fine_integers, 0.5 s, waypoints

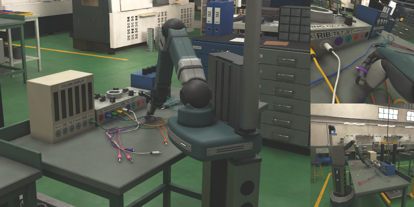R 29 -609 7, 35 -26 -90, -58 -81 1, 0, tips 17 35 106, 19 56 107, 7 44 65. Base. Camera 835 1563 767, -35 -89 -28, -93 37 0
2918,-60917,670,27925,-8905,6291,0,1727,3503,10574,1868,5573,10734,668,4351,6534,0,0,0

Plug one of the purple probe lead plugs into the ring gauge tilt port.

4724,-63982,5101,28142,-13141,8194,23,1853,4600,9934,2120,4382,10104,670,4503,6175,-4,0,0
